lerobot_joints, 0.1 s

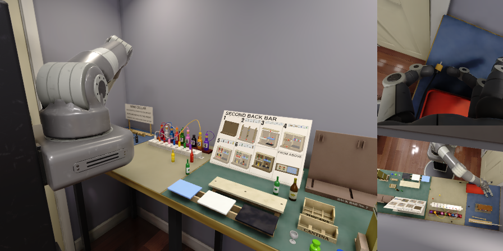R joints -42 66 35 92 31 -1 -5, 247 705 873, -14 63 -77, 93 35 12, 27, tips 0 -26 158, 30 125 157, 0 25 160, -30 123 158. Torso joints 860. Base. Camera -106 -501 1275, 73 64 -25, 66 -75 1
{"j1.pos": -41.6, "j2.pos": 66.3, "j3.pos": 34.7, "j4.pos": 91.9, "j5.pos": 31.2, "j6.pos": -1.0, "j7.pos": -4.6, "grip.pos": 18, "thumb_x.pos": 0.0, "thumb_y.pos": -25.6, "thumb_z.pos": 157.8, "index_x.pos": 30.3, "index_y.pos": 124.9, "index_z.pos": 156.9, "middle_x.pos": 0.0, "middle_y.pos": 24.7, "middle_z.pos": 160.1, "ring_x.pos": -30.3, "ring_y.pos": 123.3, "ring_z.pos": 158.4, "t1.pos": 859.7, "forward.pos": 0.0, "left.pos": 0.0, "turn_left.pos": 0.0}

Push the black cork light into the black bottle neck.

{"j1.pos": -41.7, "j2.pos": 66.9, "j3.pos": 34.7, "j4.pos": 91.5, "j5.pos": 31.0, "j6.pos": -1.1, "j7.pos": -4.7, "grip.pos": 14, "thumb_x.pos": 0.0, "thumb_y.pos": -24.6, "thumb_z.pos": 157.9, "index_x.pos": 30.3, "index_y.pos": 124.2, "index_z.pos": 157.5, "middle_x.pos": 0.0, "middle_y.pos": 19.6, "middle_z.pos": 160.1, "ring_x.pos": -30.3, "ring_y.pos": 124.6, "ring_z.pos": 157.3, "t1.pos": 859.7, "forward.pos": 0.0, "left.pos": 0.0, "turn_left.pos": 0.0}
